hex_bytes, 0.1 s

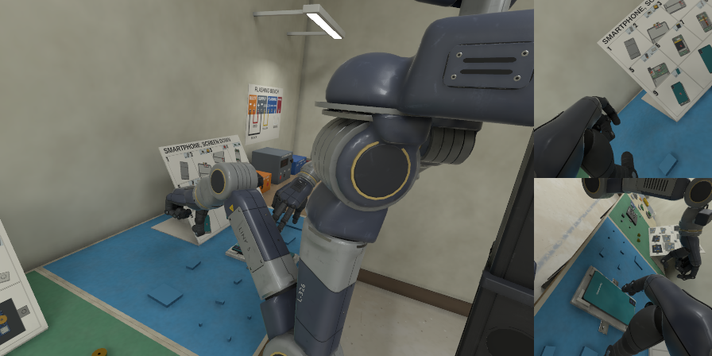R 81 353 742, -24 97 8, -57 -8 -82, 96, tips 15 -13 122, 24 103 125, 7 107 125, -10 40 66, -22 39 60. L -164 312 622, -23 95 23, 69 32 -64, 27, tips 16 -17 107, 16 -77 107, 6 -43 74, -10 -40 66, -22 -40 59. Base. Camera 434, 2 28 96, 100 -8 0

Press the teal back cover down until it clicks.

81B6F377881E7ED895000800800800800800800800800800800800800800800800800800800800800800B51800800800800800800800800800800800800800800800800800800
